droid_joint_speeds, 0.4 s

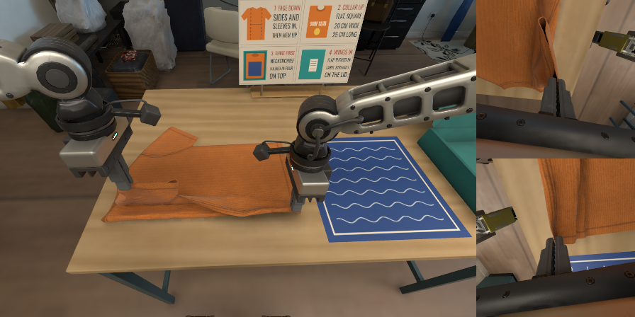R joints 100 33 -122 114 -81 66 -18, 335 -126 880, -20 -1 -98, 98 2 -20, 2. L joints 109 57 -114 123 101 -81 -25, 337 214 965, -13 -1 -99, -99 -4 13, 2. Torso joints 428. Base. Head 0 50. Camera 117 0 1297, 64 0 -77, 0 -100 0

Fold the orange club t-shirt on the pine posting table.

[0.04, 0.03, -0.14, 0.36, -0.35, -0.17, 0.41, 1.00, 0.00, 0.16, 0.00, 0.40, 0.00, -0.03, 0.25, 0.99, -0.004, 0.000, 0.000, 0.000, 0.00, 0.00]
